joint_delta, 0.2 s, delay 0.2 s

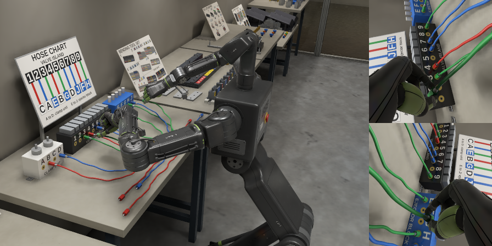R joints 118 62 -135 105 66 -14 -21, 578 -291 958, 66 -22 -72, 35 94 3, 0, tips 3 37 122, 17 55 125, 7 45 63, -10 43 56, -22 41 51. L joints 75 47 -79 109 42 -49 -8, 585 135 960, 65 24 -72, -38 93 -4, 1, tips 11 -36 123, 16 -59 125, 7 -45 63, -10 -43 56, -22 -42 51. Torso joints 392. Base. Camera -299 1544 1804, 31 -85 -43, -93 -36 5

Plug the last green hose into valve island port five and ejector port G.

R424488588401950477004500t509519494i503481491m500500500r500500500l500500500 L520442483422569549417499t504494498i501506498m500500500r500500500l500500500 B500500500
